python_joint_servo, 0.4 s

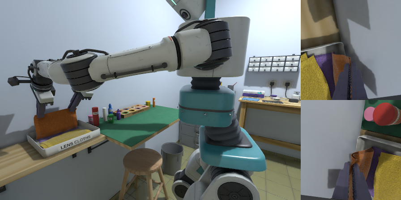R joints 91 -10 -109 41 72 -56 -10, 715 50 132, 61 2 -79, -76 29 -58, 8. L joints 77 21 -69 47 68 -58 -88, 765 180 132, 55 -21 -81, 76 -29 58, 3. Torso joints 327. Base. Camera 71 628 336, 31 -93 -21, -95 -31 -1
right.servo_j([1.590, -0.178, -1.896, 0.719, 1.253, -0.978, -0.177])
right.gripper.move(0.008)
left.servo_j([1.345, 0.365, -1.203, 0.819, 1.192, -1.005, -1.528])
left.gripper.move(0.003)
torso.move(0.327)
base.move(0.000, 0.000, 0.000)

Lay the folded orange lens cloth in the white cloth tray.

right.servo_j([1.609, -0.181, -1.940, 0.757, 1.315, -0.989, -0.152])
right.gripper.move(0.006)
left.servo_j([1.342, 0.402, -1.230, 0.879, 1.206, -1.044, -1.498])
left.gripper.move(0.004)
